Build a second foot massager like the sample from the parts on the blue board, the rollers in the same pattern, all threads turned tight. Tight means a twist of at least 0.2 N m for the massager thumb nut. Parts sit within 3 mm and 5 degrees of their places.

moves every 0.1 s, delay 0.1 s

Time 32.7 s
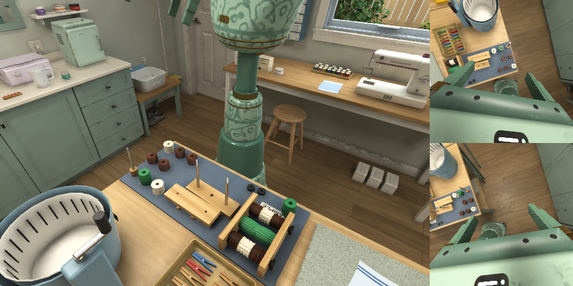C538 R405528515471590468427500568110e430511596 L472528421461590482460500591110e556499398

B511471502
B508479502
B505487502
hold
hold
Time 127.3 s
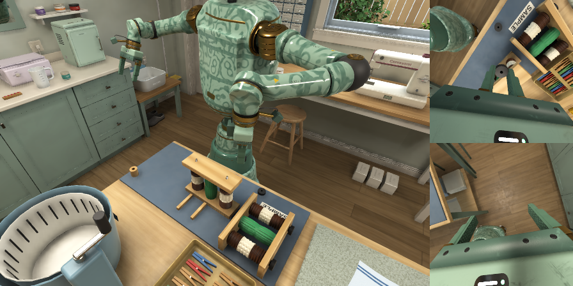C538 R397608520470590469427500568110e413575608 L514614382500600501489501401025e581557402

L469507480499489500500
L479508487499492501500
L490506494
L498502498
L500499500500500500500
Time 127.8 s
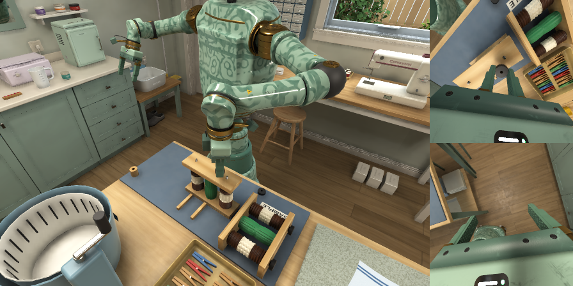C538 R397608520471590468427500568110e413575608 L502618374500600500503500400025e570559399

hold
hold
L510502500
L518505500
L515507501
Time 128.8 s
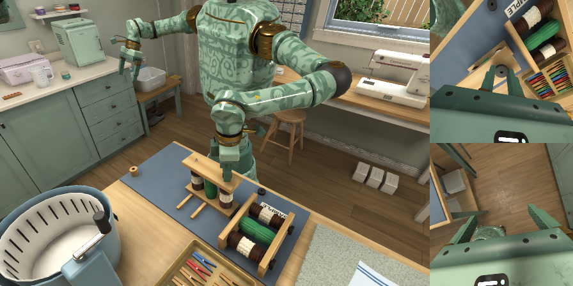C538 R397608520471590468427500568110e413575608 L507622374500600500503500400025e575559400

hold
L500502501500522500500
L500502501500544500500
L500502501500552500500
L500502501500553500500
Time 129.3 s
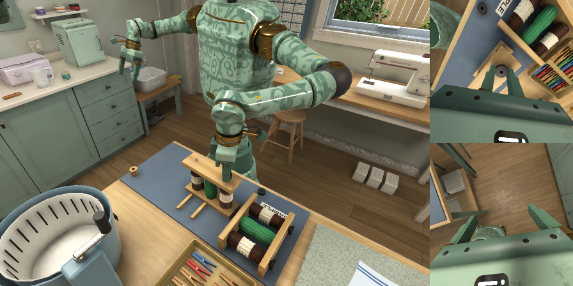C538 R397608520471590468427500568110e413575608 L507622374500600500463500407025e575560400

L500502501500553499500
L500502501500553499500
L500502501500553500500
L500502501500554500500
L501502501500554499500e500499500
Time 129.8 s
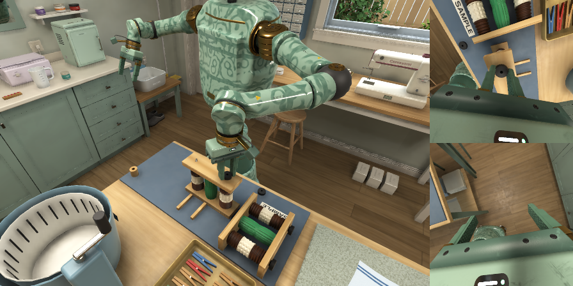C538 R397608520471590468427500568110e413575608 L508622375500600500402500479025e575561400

L501502501500553499500
L500502501501553499500
L500501501501553499500
L500501501500553500500
L500501501500553500500
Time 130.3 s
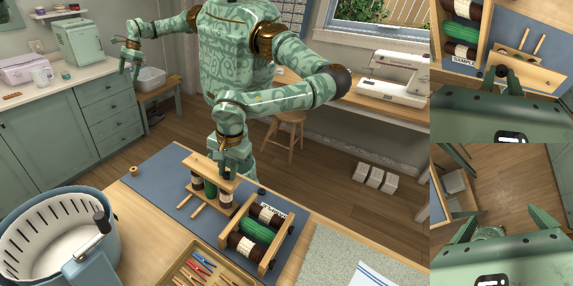C538 R397608520471590469427500568110e413575608 L508622375500600500428500569025e575562400

L500500501500554499500
L500500501500550499500
L500500501500532500500
L500500501
hold
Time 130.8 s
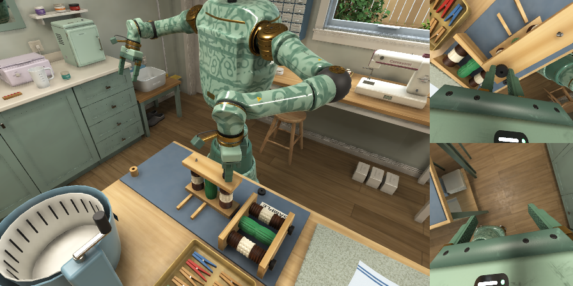C538 R397608520471590468427500568110e413575608 L508622374500600500496500600025e576562401

hold
L500500501500500500512
L500500501500496500500
L500500501500477500500
L500499500500457500500
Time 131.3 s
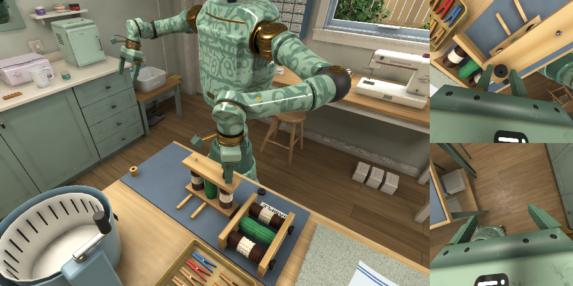C538 R397608520471590468427500568110e413575608 L508622375500600500483500598037e575563401

L500499500500448500500
L500500500500446500500e499495499
L500500500500446500500
L500499500500446501500
L501499500500446501500
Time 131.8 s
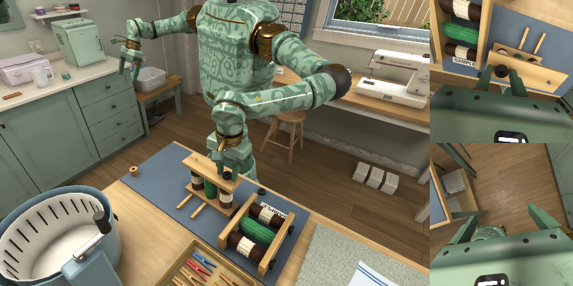C538 R397608520471590468427500568110e413575608 L508622375500600500408500539037e575561400

L501499500500446500500
L500500500500446500500
L500500501500446500500
L500500501500446500500
L500500500500446500500
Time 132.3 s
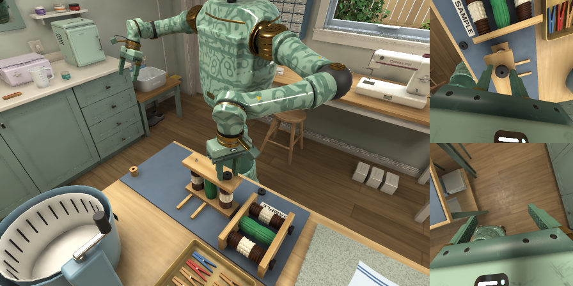C538 R397608520471590468427500568110e413575608 L508622375500600500418500442037e575561400

L500499500500446500500
L500499500500446500500
L500500500500446500500
L500500500500446500500e498495499
L500500500500446500500
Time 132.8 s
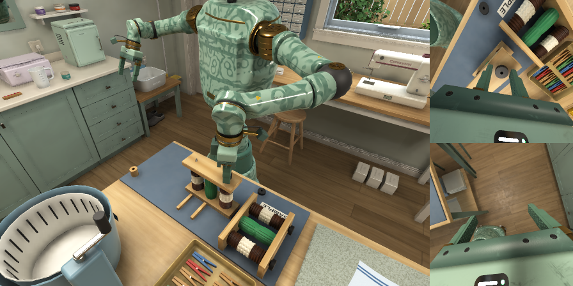C538 R397608520471590468427500568110e413575608 L508622374500600500506500400037e575560400

L500499501500446501500
L501500501500446501500
L501499500500446500500
L500499500500446500500
L499500500500446500500
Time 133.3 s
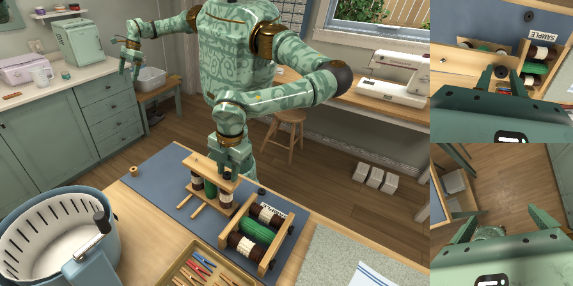C538 R397608520471590468427500568110e413575608 L508622374500600500587500452037e575559400

L500500500500446501500
L500499501500446501500
L501499501500447500500
L500500500500446500500
L500500500500446501500
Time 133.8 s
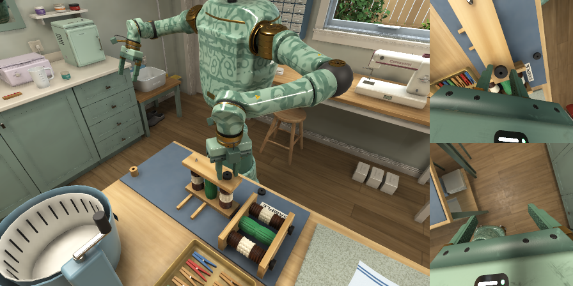C538 R397608520471590468427500568110e413575608 L508622375500600500588500548037e575558400

L500500500500449501463e501496500
L500499500500468500500
L500499500500491500500
L500499501500520500500
L500499501500543500500
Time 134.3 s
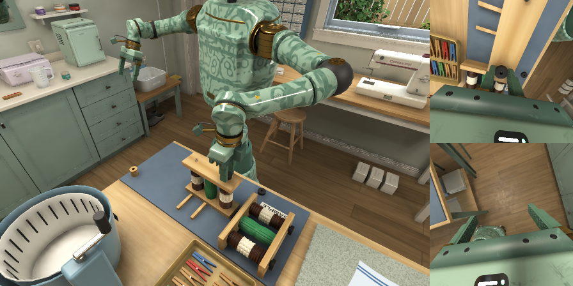C538 R397608520471590468427500568110e413575608 L508622374500600500565500576026e575558400

L500499501500553500500
L500499501500554500500
L500499501500554500500
L500499500500554500500
L500499500500554500500
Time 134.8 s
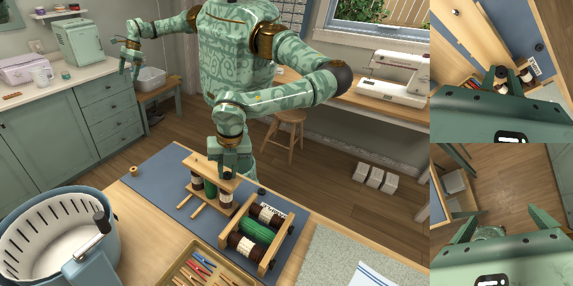C538 R397608520471590468427500568110e413575608 L508622374500600500599500486026e575559400

L500499501500555500500
L500499501499554500500e501498500
L500499501500554500500
L500499501500555499500
L500499501499554499500
